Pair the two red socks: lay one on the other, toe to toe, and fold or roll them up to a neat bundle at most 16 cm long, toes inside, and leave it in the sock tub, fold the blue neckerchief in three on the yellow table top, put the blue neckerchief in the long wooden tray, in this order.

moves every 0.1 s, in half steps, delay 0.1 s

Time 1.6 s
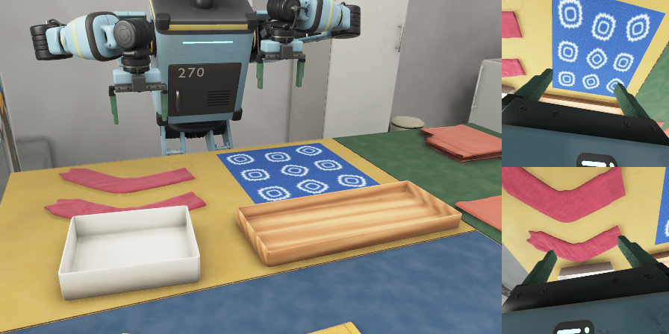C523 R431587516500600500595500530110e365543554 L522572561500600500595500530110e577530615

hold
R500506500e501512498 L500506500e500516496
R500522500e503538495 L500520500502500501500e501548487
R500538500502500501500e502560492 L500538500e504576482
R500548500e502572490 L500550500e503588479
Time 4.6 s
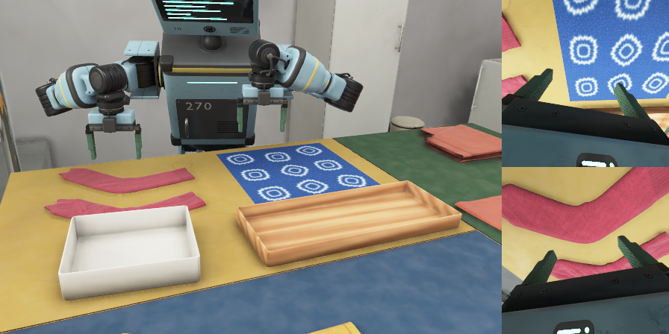C523 R409615523500600500600500506110e354586571 L509601545499600500600501506110e572579574

hold
hold
hold
hold
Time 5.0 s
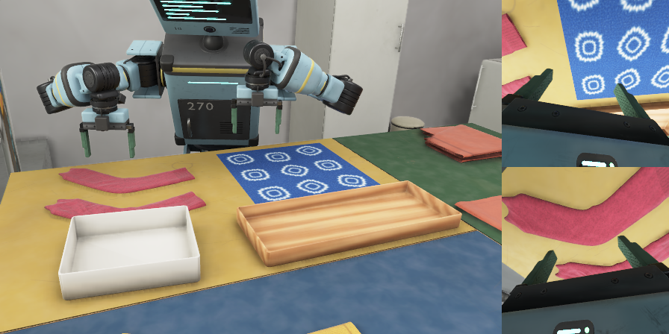C523 R405615525500600500600500501110e353586575 L506601542499600500600501502110e571579569

hold
R493502492500502500460 L489506491500496500460e495490497
R483508484500506500460e494490504 L477516478500490500460e487478494
R470514469500512500460e491478505 L457528460500480500460e471466487
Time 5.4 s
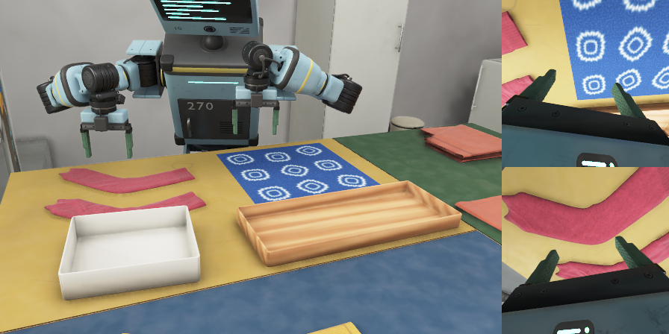C523 R404616523500600500600500500087e353585575 L503603540499600500600501506086e570577568

R459518455500518500460e495474502 L440540444500472500460e454458481
R449520443500522500500e501484498 L426548431500468500472e434460476
R445524442500522500500e507496494 L422552425498464499500e417484470
R447524443500520500500 L422552426498464499500e408506475
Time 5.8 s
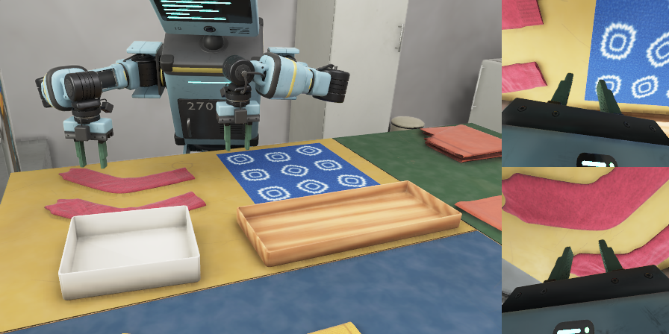C523 R393621512500600501599500485047e353582575 L489612527500600501596500528043e556570563

R451522444498520499500 L423550429497466501500
R451524444497520501500 L424552430497468501500
R451530444499520502500 L425556433499468502500
R455532450499516502500 L435554441497474501500
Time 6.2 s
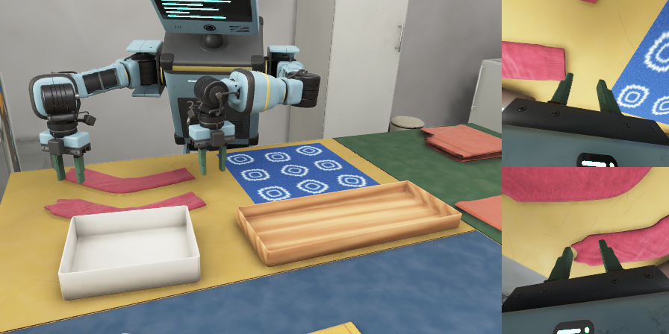C523 R384625502500600500596500472047e355582573 L474622513500600501588500548043e539573560

R465532462500512500500 L448548454498482499500
R478528477 L469538472498490499500
R489520486 L484524486
R498510495 L494512493
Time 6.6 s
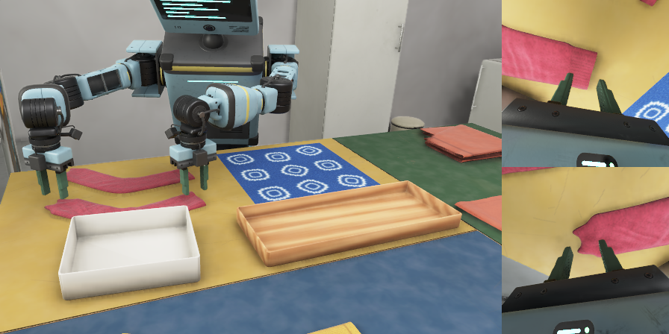C523 R377632495500600501594500465047e361583569 L465631505501600500581499558043e520578560

L496504498499500502500
R500500500
hold
R500502500 L502502501
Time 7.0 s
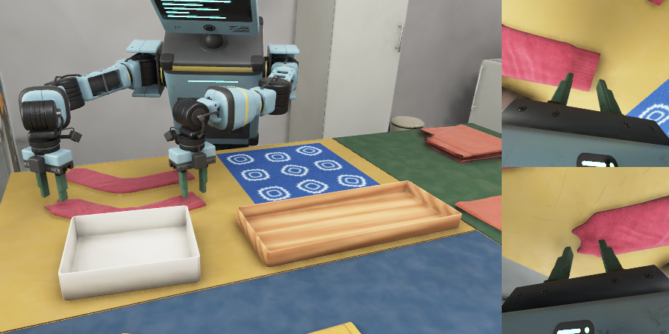C523 R377632494500600500594500465047e361584569 L465632505500600500581500559043e519578560

R504512502 L502510505
R505520503 L504520511
R505524503 L502522510
R502520501 L503520503
